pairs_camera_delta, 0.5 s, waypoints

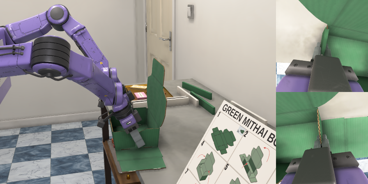R 6 182 1233, 44 84 33, 21 26 -94, 8. L -15 111 1450, 49 82 31, 16 27 -95, 13. Base. Camera 539, -3 -96 -27

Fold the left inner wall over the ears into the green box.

R: position x=-1 y=+1 z=+0 rotation rx=+0.4 ry=-0.5 rz=+0.0 grip=+22 | L: position x=+1 y=+21 z=+5 rotation rx=+0.1 ry=+0.1 rz=+0.0 grip=-1 | base forward=+0 left=+0 turn_left=+0.0
